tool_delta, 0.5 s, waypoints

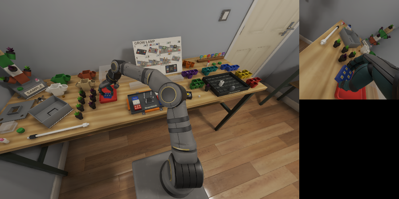R -258 485 482, 0 100 0, -100 0 4, 40, tips 12 14 105, 16 66 105, 4 66 105. Base. Camera 603, 0 74 67, 100 0 0

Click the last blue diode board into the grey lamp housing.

R437383502501501470485t505539485i500473492m501486496 B500500500
